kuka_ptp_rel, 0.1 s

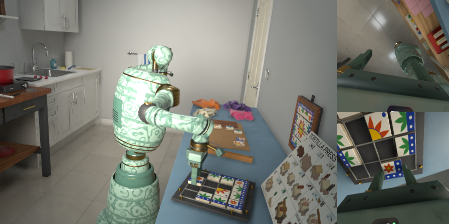R joints 106 139 -87 73 -133 116 -57, -27 -742 63, 1 0 -100, -74 -68 -1, 49. L joints 118 86 -80 138 161 -134 106, 319 340 166, 0 0 -100, 0 -100 0, 110. Torso joints 247. Base. Camera -559 -1510 569, 44 86 -26, 90 -44 7

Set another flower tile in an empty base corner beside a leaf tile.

R: PTP_REL {A1 -0.13, A2 -0.90, A3 -0.50, A4 -3.61, A5 0.59, A6 -0.84, A7 -2.03}
R: GRIP(39.1)
L: PTP_REL {A1 -0.03, A2 0.00, A3 -0.01, A4 -0.01, A5 -0.06, A6 0.03, A7 -0.05}
